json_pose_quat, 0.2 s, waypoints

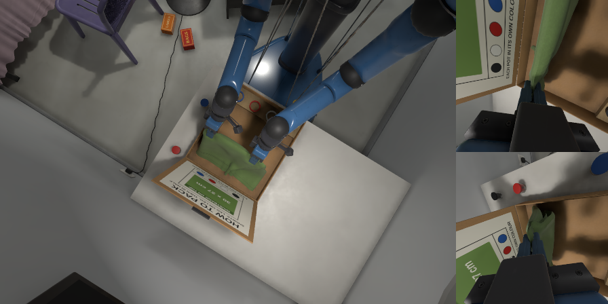R 548 -132 195, 50 0 -87, -87 1 -50, 8. L 550 59 196, 50 -1 -86, -86 1 -50, 8. Base. Camera 632 -10 1445, -4 -2 -100, -52 86 0
{"right": {"position": [0.548, -0.132, 0.195], "rotation": [0.182, -0.679, 0.687, -0.183], "gripper": 0.008}, "left": {"position": [0.550, 0.059, 0.196], "rotation": [0.182, -0.679, 0.686, -0.186], "gripper": 0.008}, "base": [0.000, 0.000, 0.000]}

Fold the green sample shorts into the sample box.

{"right": {"position": [0.537, -0.133, 0.184], "rotation": [0.188, -0.678, 0.686, -0.187], "gripper": 0.005}, "left": {"position": [0.538, 0.059, 0.185], "rotation": [0.186, -0.677, 0.687, -0.190], "gripper": 0.006}}
